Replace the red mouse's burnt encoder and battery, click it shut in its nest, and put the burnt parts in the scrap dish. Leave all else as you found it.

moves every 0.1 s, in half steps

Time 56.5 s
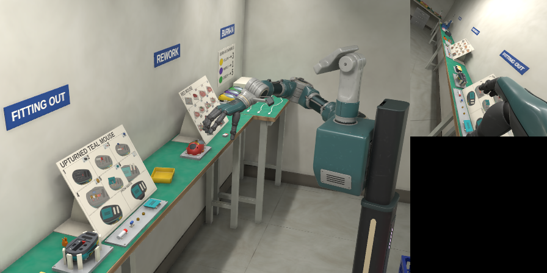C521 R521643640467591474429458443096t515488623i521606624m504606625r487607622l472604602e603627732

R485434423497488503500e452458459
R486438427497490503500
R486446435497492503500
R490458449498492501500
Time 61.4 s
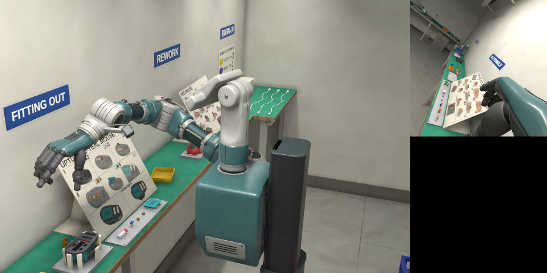C521 R420628500474589463449455426078t515488623i517605624m505558606r488560612l475572609e472617611

Rm501475463r503465451l505452456
Rr501491469l503480459
Rm501498493
Rm501500495r500500498l500501492
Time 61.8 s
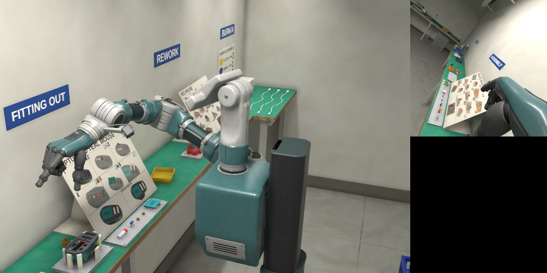C521 R420628500474589463449455426072t515488623i515605624m506543578r490540570l479538563e472617611

Rr500500498
Rl500501497
Rr500500498
Rr500500498
R501502498500502500500t500503501i500492502r500500498
R499514510504516499500t500508502i500486502
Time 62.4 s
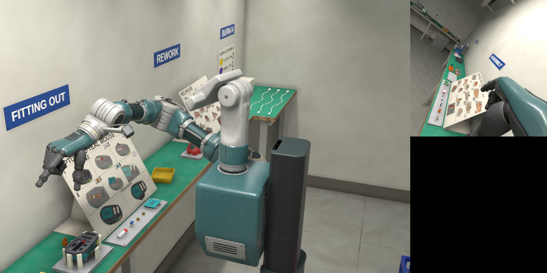C521 R420628500474589463449455427070t515488623i515603624m507544575r490540567l478539559e472617611

R495528524507532498500t500511501i500484497
R494542536509544497500t500512500i500488493
R491552543512554495500t500509498i500490486
R488558548512562493500t500509493i501489486
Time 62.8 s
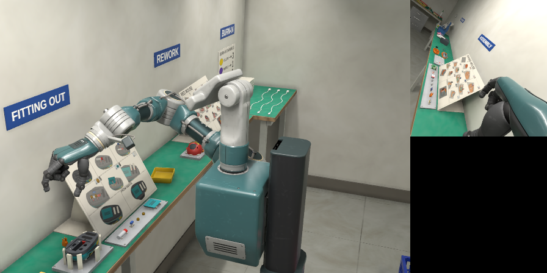C521 R418637509468592478428461443046t515503624i515583617m507544575r490540567l478539559e476611612

R485562552513568491500t500511485i501490490
R484564554514570489500t500510484i501490496e489474467
R484566554512568489500t501511489i501494499e483478459
R484566554510568488500t501511496i501495500e477490458
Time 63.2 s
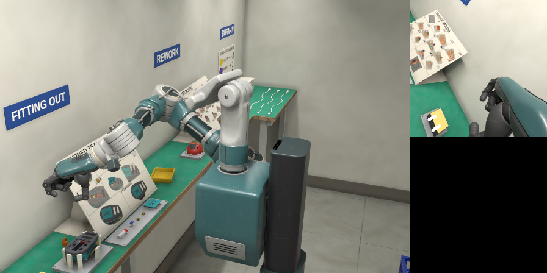C521 R414650522470596502406471482026t516516608i517570608m507544575r490540567l478539559e474607606

R482566555508568486500t501511499i500495500e472500454
R481566557507568483500t500501499i500498499m500500499e469510455
R480566559505568483500t500505497i501491496m500500497r500501498l501500498e468518459
R482568559503568482500t500498500i500499500m499500500r500501500l501500500e469528466
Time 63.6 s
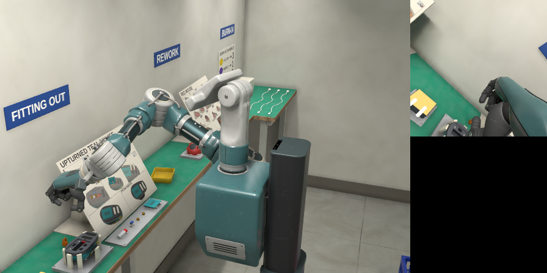C521 R410665535486598517406482530015t517525606i518565606m507544573r490540566l479539559e468608597

R482568559501568484500t501502501l500500501e469538470
R482568559499568483500t501501500i500500501m500500501l500500501e473542477
R482566559496564484500t501509497i502491497m500500498r500500497l500500498
R484558554496558486500t500501500i500499500m500500501r500500499l501500500
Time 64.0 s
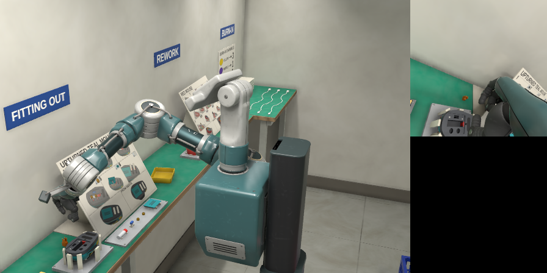C521 R407679549507598517430493571009t518528605i518562606m506544573r490541566l479539559e462617593

R486548546495550488500t500500501i499504501m500500501l500500501
R489538536496540493500r500500501
R493530529497530495500i499503501r500500501
R497518516499516498500
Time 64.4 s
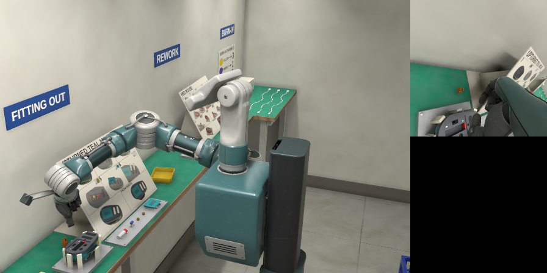C521 R405688557518598509456500590011t518529606i517565607m506544574r490540566l478539560e460625592

hold
R501500498500500500500
hold
Rt500499500i500501500
R494504507501490498500
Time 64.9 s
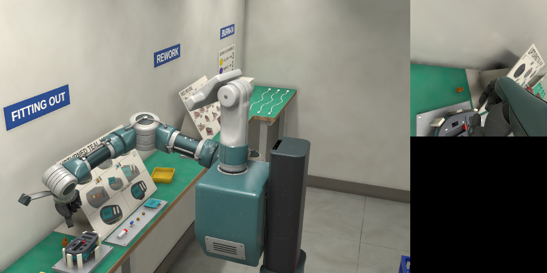C521 R404689558519598508458500591011t518528606i517566608m506544574r490540566l478539560e460626592

R484508518501478496500
R477512527499468496500
R475514528499464496500e510500524
R473516527501464496500e510500522
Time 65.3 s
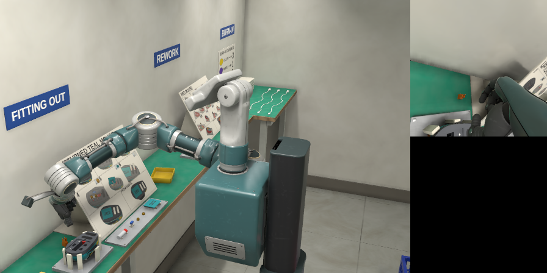C521 R400692563520597512440502580012t518528606i517567608m506544574r490540566l478539560e461626597

R473516527501464496500
R475518528502464494500
R475524528502464494500
R479538523501470496500
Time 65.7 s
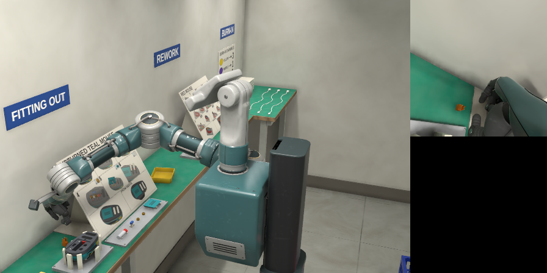C521 R394696570520596519421505561012t518528606i517567608m506544574r490540566l478539560e463628602

R484552518501478498500
R493560508500488500500e498530506
R501558502e498528501
R502536499
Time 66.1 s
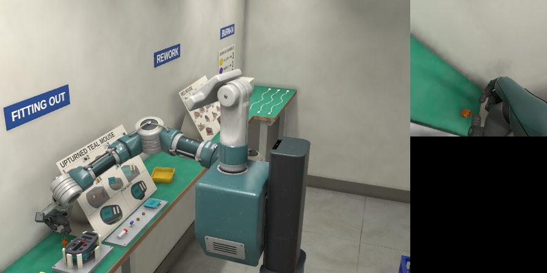C521 R392708573519596521415506552012t518528606i517567608m506544574r490540566l478539560e463634603

hold
hold
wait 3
R502498499
hold
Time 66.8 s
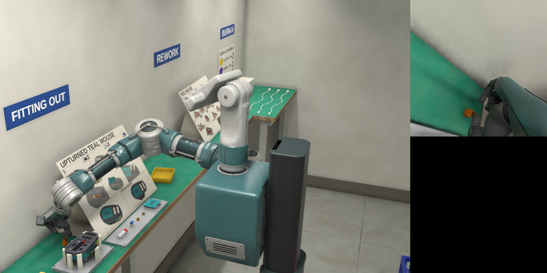C521 R392710573519596521415505552012t518528606i517567608m506544574r490540566l478539560e463635603

hold
R501500498
hold
R502504499500498500500
R507522504500494500500
R510542509500492500500
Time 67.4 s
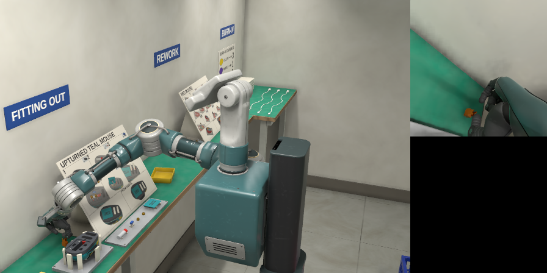C521 R392712574518596521414505550012t518528606i517567608m506544574r490540566l478539560e464636604

R508544509502494501500
R507532506
R504516501
hold
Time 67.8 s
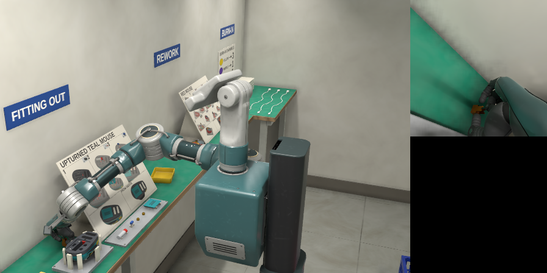C521 R393719575518596522412505548012t518528606i517567608m506544574r490540566l478539560e464640606

hold
hold
R502502499t500505500i501495500
hold
Ri500495500
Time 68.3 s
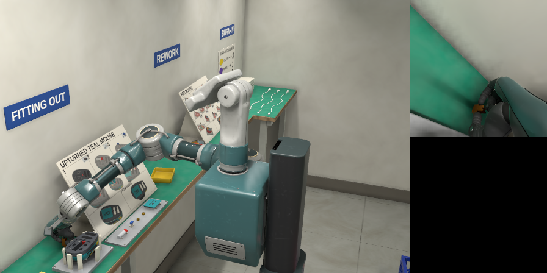C521 R394719576518596522412505548006t518532606i518562608m506544574r490540566l478539560e464640606

R501500498i500495500
Rt500501500i500495500
Rt500497500i500499500
Rt500501499i500498498m500500499r500500499l501500499
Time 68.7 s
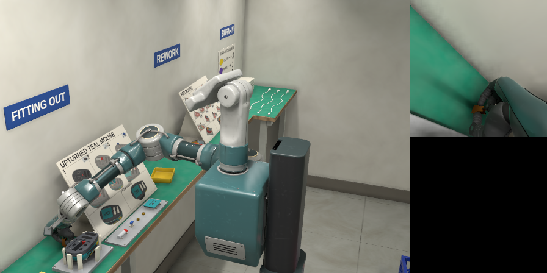C521 R393719576518596522413505548006t517531606i518560608m506544574r490540566l478539560e464640606

Rt501505498i501495497m500500497r500500497l501500497
Rt501507497i502494496
Ri501494497m500500497r500500497l501500497
Rt500507497i501491496m500500497r500500497
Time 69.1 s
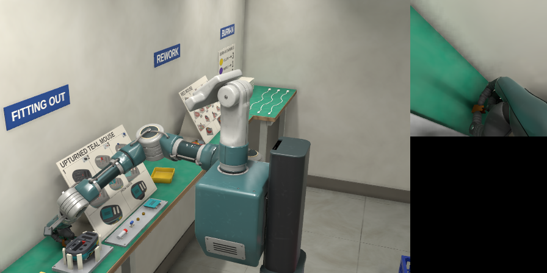C521 R394719576518596522413505548004t518533606i518560608m506544570r490540563l479539556e464640606

R501498496m500500497l500500498
R501490496m500500497r500500497l500500498
R499478496498500499500e502482501
R495456490m500500497r500501497l500501498
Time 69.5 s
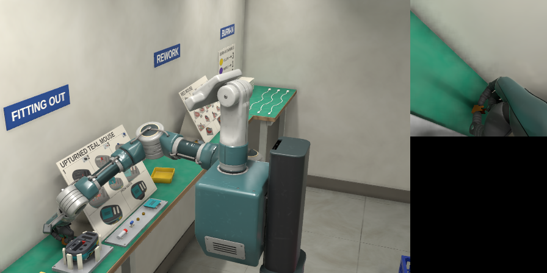C521 R393716575518596521413506548004t518533606i518559608m506544567r490540559l479540554e464638606

R492434483
R497416476m500500497r500501498l500501498
R507408471500494500500
R537420467500476500500e523448521
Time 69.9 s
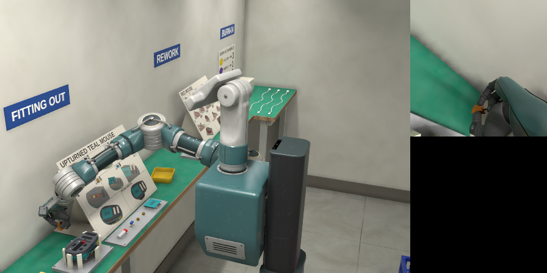C521 R393699570517596522411505544004t518533606i518559608m506544564r490541557l478541552e465630605

R567442470500456500500m500501499r500501499l500501499e541452546
R585468475500442500500e553468562
R587486480500436500500
R580496490501434498500r499501499
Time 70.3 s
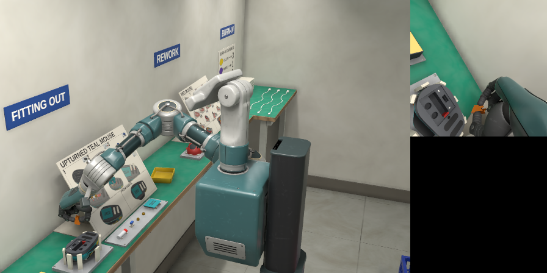C521 R408693566507596527401505509004t518533606i518559608m506545563r490542556l478542551e475622617

R571500500501434498500
R561502514501434498500e579502570
R553502524501432498500
R549502531499432498500
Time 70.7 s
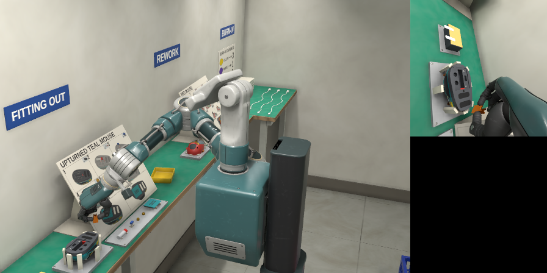C521 R423692569492596527411505455004t518533607i518559608m506545563r490543556l478542551e492623631

R545504532499436498500
R537504530500442500500
R531504524500452500500
R517500513498472499500
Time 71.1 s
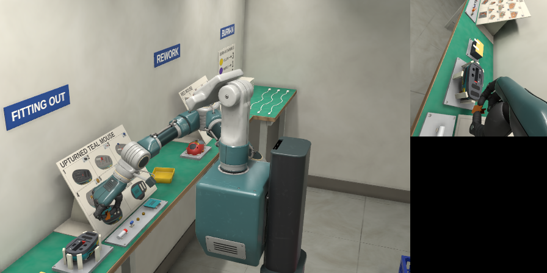C521 R430693575482596522434505425004t518533607i518559608m506545563r490543556l478542551e508626640

R505500504e512496503
Re501494498
hold
hold
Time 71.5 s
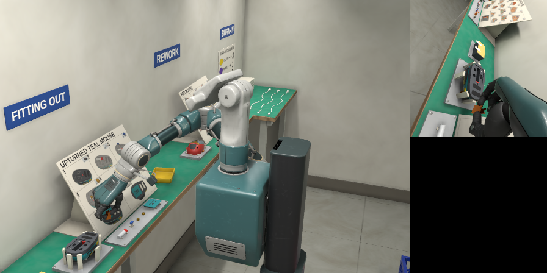C521 R430693576482596521436504424004t518533607i518559608m506545563r490543556l478542551e509625641

R502498499
hold
R503500497
R503500497502500499500
R502500499
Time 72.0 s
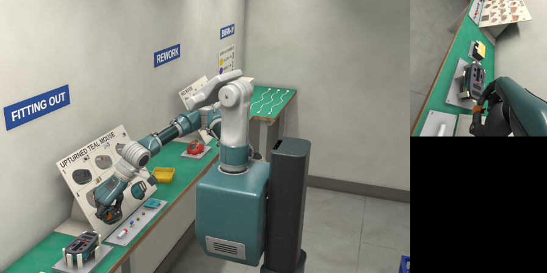C521 R430693576482596521436505424004t518533607i518559608m506545563r490543556l478542551e509625641

hold
hold
hold
B500499500
B500496500
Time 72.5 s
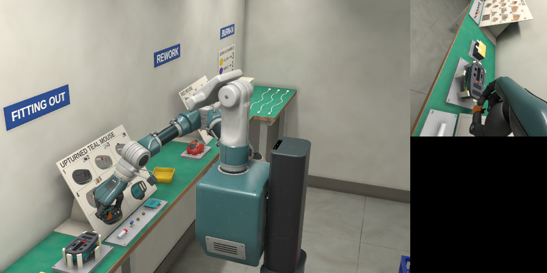C521 R430693576483596522436506424004t518533607i518559608m506545563r490543556l478542551e509625641

B500492500
B499487500
B499483500
B499479500
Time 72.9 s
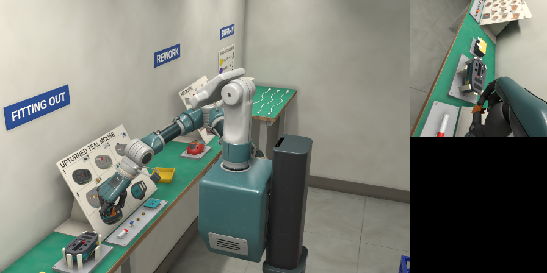C521 R432693581483596522436506424004t518533607i518559608m506545563r490543556l478542551e511625645

B499475500
B499472500
B499468500
B498465500
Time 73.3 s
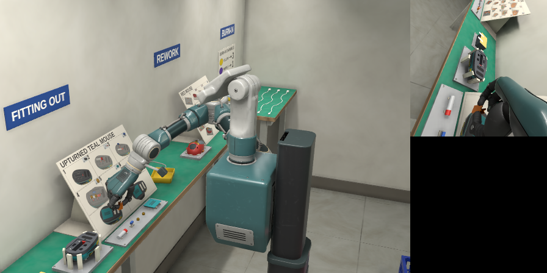C521 R437693593483596522436506424004t518533607i518559608m506545563r490543556l478542551e515625656

B498461501
B498458501
B498455500
B498453500
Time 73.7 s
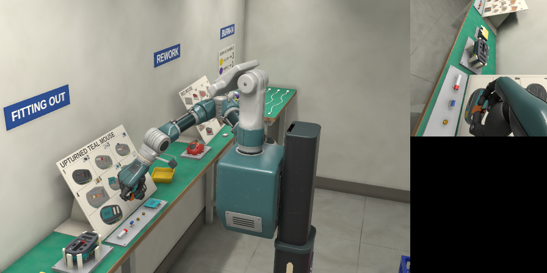C521 R444693610483596522436506424004t518533607i518559608m506545563r490543556l478542551e522625673

B498451500
B498449501
B498447501
B498445501
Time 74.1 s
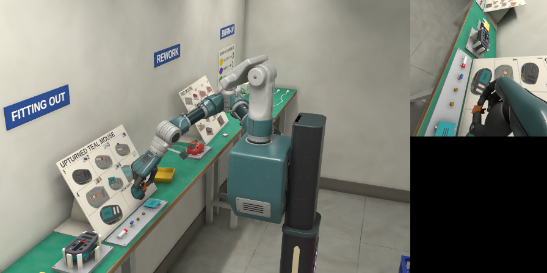C521 R452693630483596522436506423004t518533607i518559608m506545563r490543556l478542551e530625693

B497444500
B497443500
B497442500
B498442500
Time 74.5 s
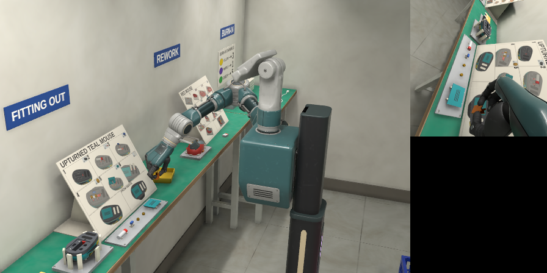C521 R462693653483596522436506423004t518533607i518559608m506545563r490543556l478542551e539625716

B498443501
B498443501
B497444501
B497445500
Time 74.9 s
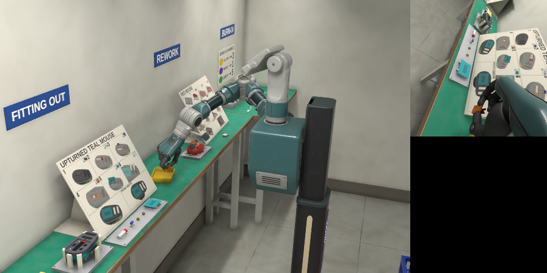C521 R471693676483596521436506423004t518533607i518559608m506545563r490543556l478542551e548625738

B498446500
B498447500
B498449500
B498452500
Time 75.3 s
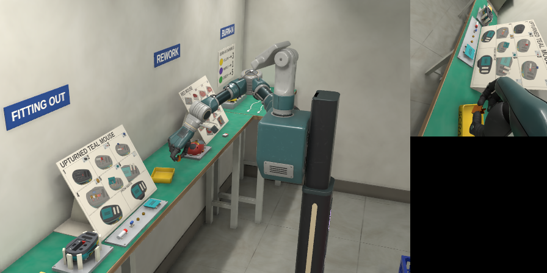C521 R479693697483596521436505423004t518533607i518559608m506545563r490543556l478542551e557625759

B498454501
B498457501
B498460500
B498463500
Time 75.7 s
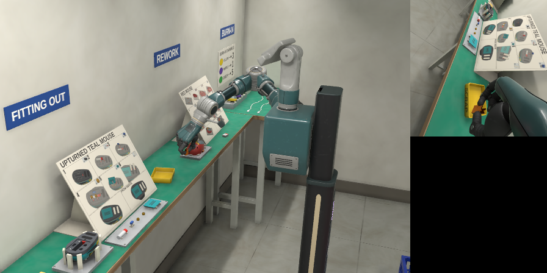C521 R486693713482596521436506423004t518533607i518559608m506545563r490543556l478542551e564625777

B498466500
B499470501
B499474500
B499478500
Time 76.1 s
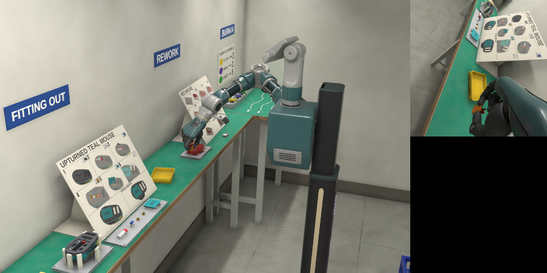C521 R491693725482596521436506423004t518533607i518559608m506545563r490543556l478542551e568625789

B499481500
B500485500
Rt500508495i502492496 B500490500
B500494500
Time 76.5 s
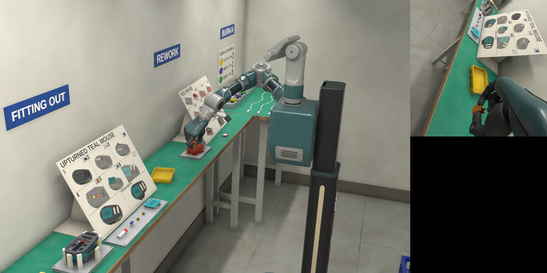C521 R493693730482596521436505423004t518533606i519559608m506545563r490543556l478542551e571625795

hold
hold
hold
R475508522497500497500
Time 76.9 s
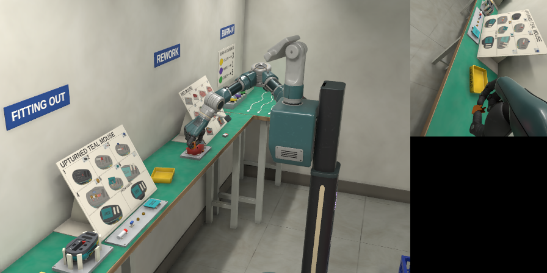C521 R493693731483596521437506423004t518533606i519560609m506545563r490543556l478542551e571625796

R446516547494500492500
R427522562493502489500
R422522565492502491500
R422524566492502491500
